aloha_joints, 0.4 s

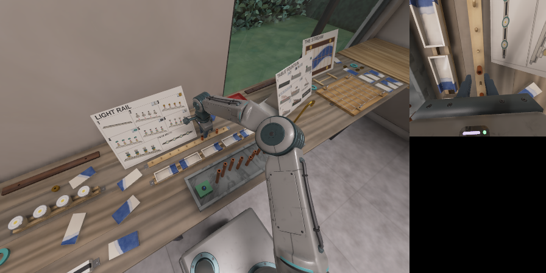R joints -56 65 47 66 -46 68 -78, 194 637 68, 0 -1 -100, 0 100 -1, 29. Torso joints 515. Base. Head 60 54. Camera -41 214 716, 29 51 -81, 87 -50 0
[-0.970, 1.130, 0.822, 1.155, -0.806, 1.182, -1.358, 0.27, 0.515, 0.000, 0.000, 0.000, 1.051, 0.949]

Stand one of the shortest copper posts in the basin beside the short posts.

[-0.992, 1.142, 0.820, 1.126, -0.807, 1.187, -1.355, 0.27, 0.515, 0.000, 0.000, 0.000, 1.051, 0.949]
